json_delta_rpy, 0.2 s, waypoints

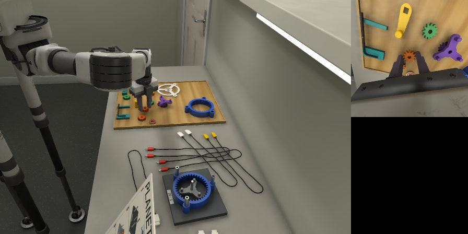R 575 101 41, 0 0 -100, 85 52 0, 32. Base. Camera 587 -802 641, 11 80 -59, 99 -12 2

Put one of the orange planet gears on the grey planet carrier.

{"arm": {"position": {"x": 2.6, "y": -9.8, "z": 34.0}, "rotation": {"roll": 0.0, "pitch": 0.0, "yaw": 1.0}, "grip": 0.24}, "base": {"forward": -0.1, "left": 0.0, "turn_left": 0.0}}
